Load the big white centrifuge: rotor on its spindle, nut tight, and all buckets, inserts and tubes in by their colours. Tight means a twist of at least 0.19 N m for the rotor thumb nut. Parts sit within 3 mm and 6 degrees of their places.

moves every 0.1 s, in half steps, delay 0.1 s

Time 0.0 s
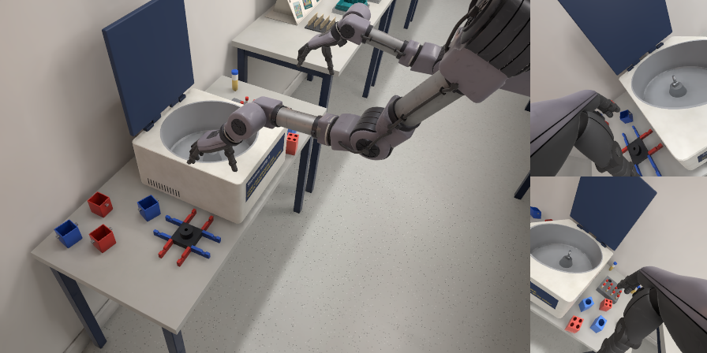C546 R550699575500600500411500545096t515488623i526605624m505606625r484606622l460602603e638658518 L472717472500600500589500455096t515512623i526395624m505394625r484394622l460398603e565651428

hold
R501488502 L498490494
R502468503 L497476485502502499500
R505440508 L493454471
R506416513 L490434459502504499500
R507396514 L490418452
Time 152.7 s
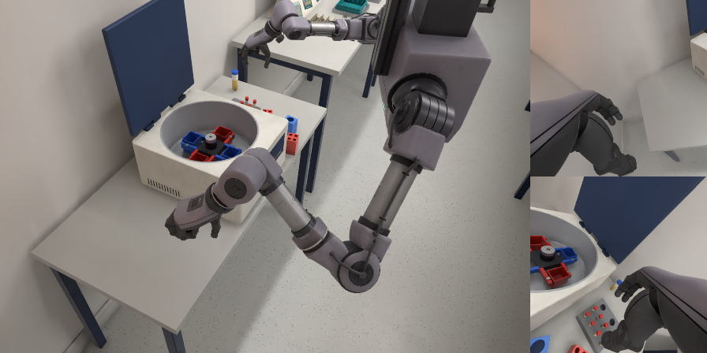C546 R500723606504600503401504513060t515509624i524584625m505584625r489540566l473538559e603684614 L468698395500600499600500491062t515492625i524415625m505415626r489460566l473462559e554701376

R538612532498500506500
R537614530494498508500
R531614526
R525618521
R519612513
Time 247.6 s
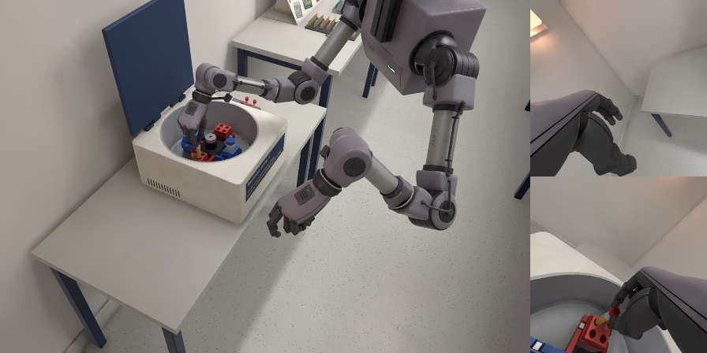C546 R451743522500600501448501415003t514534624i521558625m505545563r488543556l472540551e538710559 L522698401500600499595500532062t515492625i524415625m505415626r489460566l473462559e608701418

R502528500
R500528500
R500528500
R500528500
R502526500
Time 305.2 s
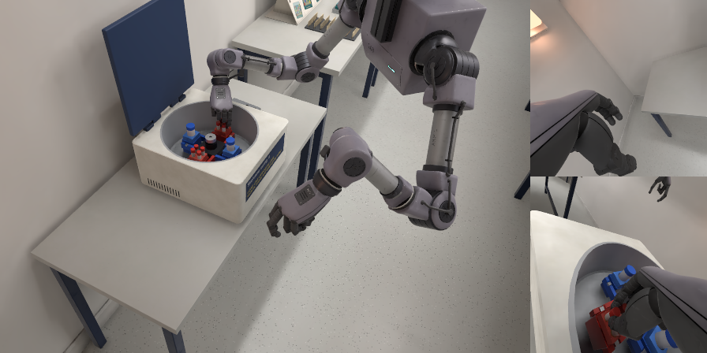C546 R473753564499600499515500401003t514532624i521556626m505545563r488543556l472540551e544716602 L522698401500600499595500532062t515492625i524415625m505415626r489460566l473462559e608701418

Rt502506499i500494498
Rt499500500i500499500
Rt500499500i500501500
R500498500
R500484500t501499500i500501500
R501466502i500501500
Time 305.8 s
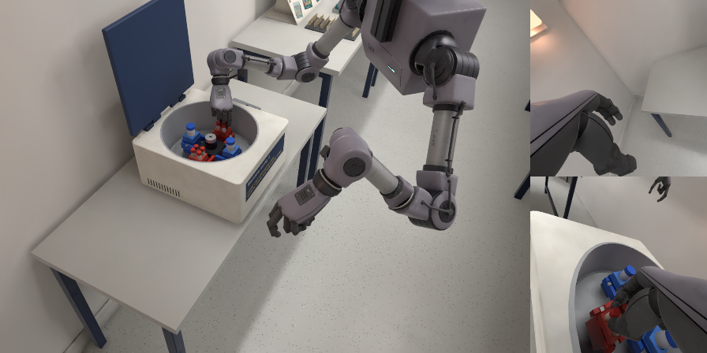C546 R473753564499600499515500401006t514530624i521558626m505545563r488543556l472540551e544716602 L522698401500600499595500532062t515492625i524415625m505415626r489460566l473462559e608701418

R501444513t500495500i500505500m500500501
R502432525t500495500i500507500m500499505r500498504l500499504
R505428553t500497500m500499506r500497506
R509436579i500503500m500500506r500497507l500499504
R511446596500500498500t501502500m500500506r500499506l500499504
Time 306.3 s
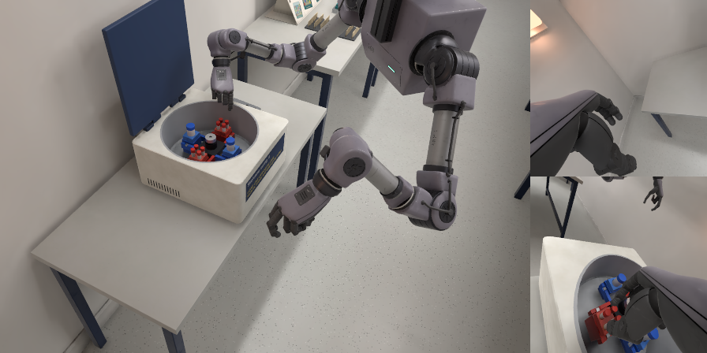C546 R474736573498600500515500401014t514526624i522565626m505544568r489540561l472539554e542712613 L522698401500600499595500532062t515492625i524415625m505415626r489460566l473462559e608701418

R511456600m500499505l500499504
R510466591m500499504l500499504
R508474583r500500501l500499502
R506484564r500500501
R506490543
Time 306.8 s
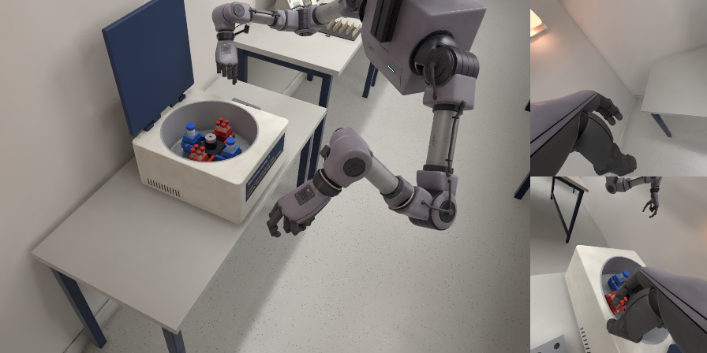C546 R476726597499600500515500401011t515528624i522565626m505543574r489540565l473538559e545692644 L522698401500600500595500532062t515492625i524415625m505415626r489460566l473462559e608701418

R503496519
hold
R500500500
hold
hold
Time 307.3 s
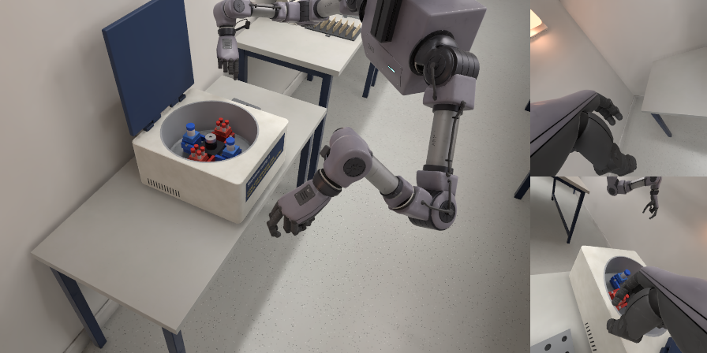C546 R477725601499600500515500401011t515528624i522565626m505543574r489540566l473538559e546686650 L522698401500600499595500532062t515492625i524415625m505415626r489460566l473462559e608701418

hold
hold
hold
hold
hold
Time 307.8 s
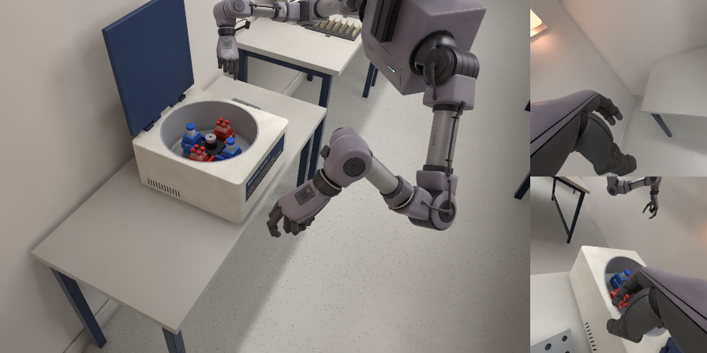C546 R477725601499600500515500401011t515528624i522565626m505543574r489540566l473538559e546686650 L522698401500600499595500532062t515492625i524415625m505415626r489460566l473462559e608701418

hold
hold
hold
hold
hold
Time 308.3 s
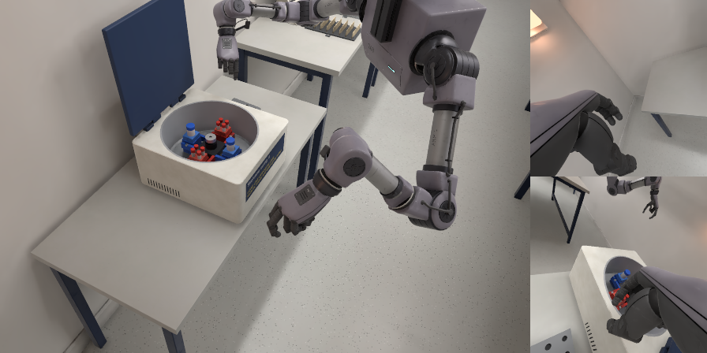C546 R477725601499600500515500401011t515528624i522565626m505543574r489540566l473538559e546686650 L522698401500600499595500532062t515492625i524415625m505415626r489460566l473462559e608701418

done
